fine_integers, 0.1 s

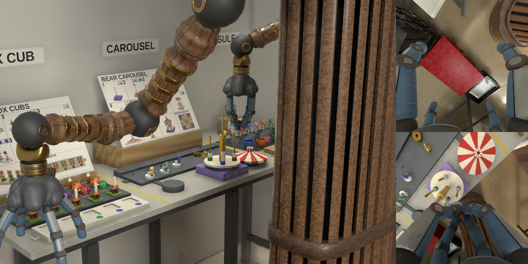R 504 -266 1008, 0 0 -100, -100 -6 0, 11, tips 0 -15 179, 15 1 179, 1 16 180, -13 0 179. L 249 653 901, 0 0 -100, 0 -100 0, 195, tips 0 110 179, 110 0 179, 0 -110 179, -110 0 179. Base. Camera -886 1140 1487, 73 -63 -25, -65 -76 0
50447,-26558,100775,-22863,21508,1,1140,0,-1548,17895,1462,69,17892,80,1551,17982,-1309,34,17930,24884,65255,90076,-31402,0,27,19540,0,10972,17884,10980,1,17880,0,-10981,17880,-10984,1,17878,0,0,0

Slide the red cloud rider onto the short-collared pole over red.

51606,-27454,100100,-22848,21522,8,0,100,-598,17361,621,53,17463,-25,216,17319,-193,17,17319,24923,65270,90049,-31401,1,28,19540,0,10972,17884,10980,1,17880,-1,-10981,17880,-10984,1,17878,-11,1,0
